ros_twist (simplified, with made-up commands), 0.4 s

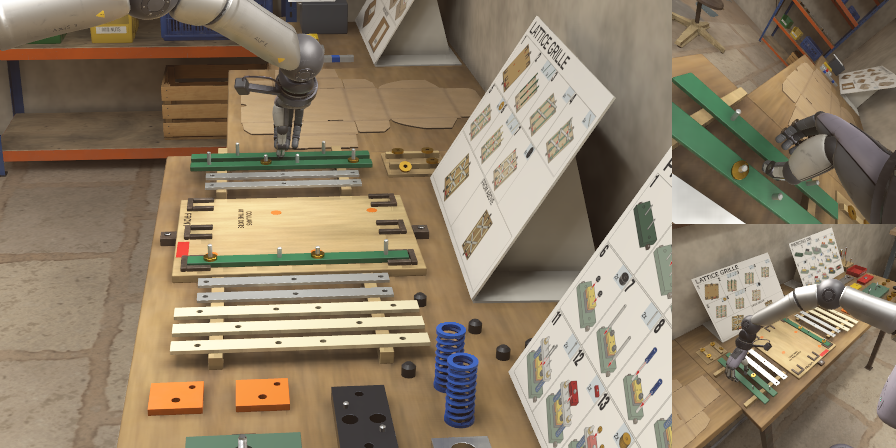R 583 44 37, -10 3 -99, 28 96 0, 28, tips 13 19 105, 18 59 105, 3 59 105, -11 61 103. Base. Camera 113 -1562 628, 30 86 -40, 94 -33 1

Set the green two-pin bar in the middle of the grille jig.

twist: {linear: {x: -0.001, y: 0.000, z: -0.014}, angular: {x: 0.00, y: 0.00, z: 0.00}}
gripper: {position: 0.028}
thumb: {thumb_x: 0.000, thumb_y: 0.000, thumb_z: 0.000}
index: {index_x: 0.000, index_y: 0.000, index_z: 0.000}
middle: {middle_x: 0.000, middle_y: 0.000, middle_z: 0.000}
ring: {ring_x: 0.000, ring_y: 0.000, ring_z: 0.000}
cmd_vel: {linear: {x: 0.000, y: 0.000}, angular: {z: 0.000}}
